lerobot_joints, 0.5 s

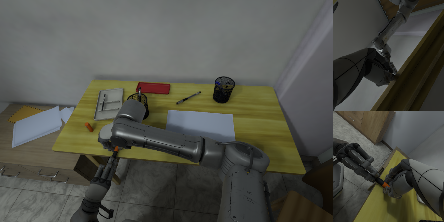R joints 48 27 -67 113 61 -62 -10, 465 89 16, 1 0 -100, -10 100 0, 9, tips 16 33 134, 25 59 135, 6 58 134, -12 55 131. L joints -25 9 -39 99 8 51 -49, 410 83 6, 100 -2 0, 1 44 -90, 4, tips 17 -40 134, 25 -58 135, 7 -62 136, -11 -47 60. Torso joints 652. Base. Camera 199 -199 627, 61 14 -78, 16 -99 -6
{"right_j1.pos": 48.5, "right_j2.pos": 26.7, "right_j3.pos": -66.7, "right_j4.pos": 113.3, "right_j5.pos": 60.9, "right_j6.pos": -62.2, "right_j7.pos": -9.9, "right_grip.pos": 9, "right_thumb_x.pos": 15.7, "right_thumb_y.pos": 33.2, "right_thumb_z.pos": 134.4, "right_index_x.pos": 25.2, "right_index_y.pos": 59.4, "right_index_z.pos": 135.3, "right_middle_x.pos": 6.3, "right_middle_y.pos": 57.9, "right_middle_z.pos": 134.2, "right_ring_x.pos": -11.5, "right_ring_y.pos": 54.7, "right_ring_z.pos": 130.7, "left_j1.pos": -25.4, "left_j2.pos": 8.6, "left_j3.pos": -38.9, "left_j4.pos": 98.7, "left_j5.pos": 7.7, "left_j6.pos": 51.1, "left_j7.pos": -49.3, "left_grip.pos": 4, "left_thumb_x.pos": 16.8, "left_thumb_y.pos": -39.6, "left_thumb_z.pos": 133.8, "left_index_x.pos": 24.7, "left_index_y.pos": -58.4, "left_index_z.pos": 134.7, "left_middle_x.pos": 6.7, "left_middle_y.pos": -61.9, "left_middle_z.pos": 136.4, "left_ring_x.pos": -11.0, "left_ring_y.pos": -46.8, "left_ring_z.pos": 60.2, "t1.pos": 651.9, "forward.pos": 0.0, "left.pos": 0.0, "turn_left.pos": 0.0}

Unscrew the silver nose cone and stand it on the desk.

{"right_j1.pos": 48.2, "right_j2.pos": 26.7, "right_j3.pos": -66.8, "right_j4.pos": 113.0, "right_j5.pos": 61.0, "right_j6.pos": -61.9, "right_j7.pos": -10.2, "right_grip.pos": 0, "right_thumb_x.pos": 12.7, "right_thumb_y.pos": 77.2, "right_thumb_z.pos": 113.4, "right_index_x.pos": 20.1, "right_index_y.pos": 35.3, "right_index_z.pos": 122.7, "right_middle_x.pos": 5.6, "right_middle_y.pos": 46.1, "right_middle_z.pos": 127.5, "right_ring_x.pos": -11.5, "right_ring_y.pos": 47.1, "right_ring_z.pos": 127.6, "left_j1.pos": -20.2, "left_j2.pos": 2.9, "left_j3.pos": -48.6, "left_j4.pos": 97.1, "left_j5.pos": 43.3, "left_j6.pos": 74.0, "left_j7.pos": -29.3, "left_grip.pos": 0, "left_thumb_x.pos": 12.8, "left_thumb_y.pos": -57.6, "left_thumb_z.pos": 126.8, "left_index_x.pos": 23.7, "left_index_y.pos": -54.1, "left_index_z.pos": 133.1, "left_middle_x.pos": 5.8, "left_middle_y.pos": -47.9, "left_middle_z.pos": 129.4, "left_ring_x.pos": -11.0, "left_ring_y.pos": -46.1, "left_ring_z.pos": 60.4, "t1.pos": 651.1, "forward.pos": 0.0, "left.pos": 0.0, "turn_left.pos": 0.0}
